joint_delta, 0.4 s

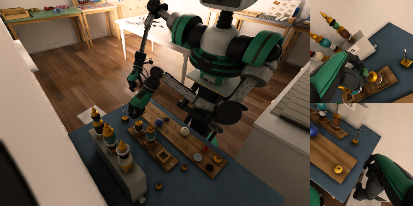R joints 31 111 -70 133 54 -10 46, 313 -331 75, -4 21 -98, 99 17 -1, 26, tips 16 18 106, 16 76 108, 7 43 74, -10 40 66, -21 39 60. L joints 57 7 -62 96 18 -97 63, 494 -77 160, -1 -1 -100, -100 2 1, 22, tips 15 -29 124, 24 -67 125, 6 -66 124, -10 -43 56, -22 -42 51. Torso joints 294. Base. Camera 797 381 702, -50 -56 -66, -75 66 1

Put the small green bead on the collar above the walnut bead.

Rt500500500i500500500m500500500r500500500l500500500 L495502497499496506502485t501488497i499508498m500503499r499500500l501501501 B500500500
